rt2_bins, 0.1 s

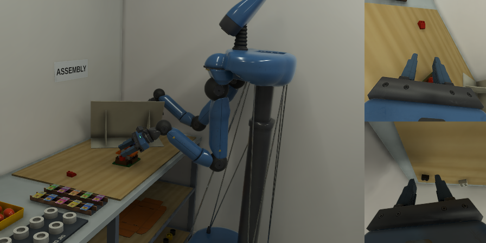R 700 -279 96, 58 -11 -81, -8 98 -19, 46. L 463 405 117, 76 38 -53, 63 -64 44, 38. Base. Camera -332 1851 690, 32 -91 -25, -94 -34 6

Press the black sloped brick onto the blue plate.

0 146 125 124 137 130 111 131 128 128 128 128 128 128 153 128 128 128
